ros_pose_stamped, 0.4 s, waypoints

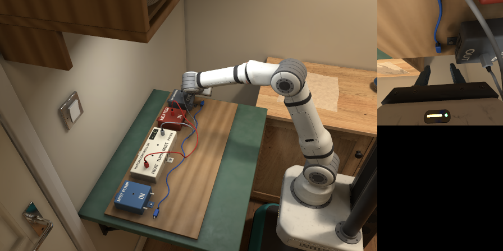R 585 -239 71, -3 -67 -74, 100 -1 -2, 50. Camera 285 866 990, 23 -68 -70, -96 -29 -3
pose: {position: {x: 0.5846, y: -0.2392, z: 0.0710}, orientation: {x: 0.661, y: 0.658, z: -0.264, w: 0.246}}
gripper: {position: 0.0498}

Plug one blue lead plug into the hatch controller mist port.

pose: {position: {x: 0.5847, y: -0.2345, z: 0.0620}, orientation: {x: 0.663, y: 0.656, z: -0.264, w: 0.246}}
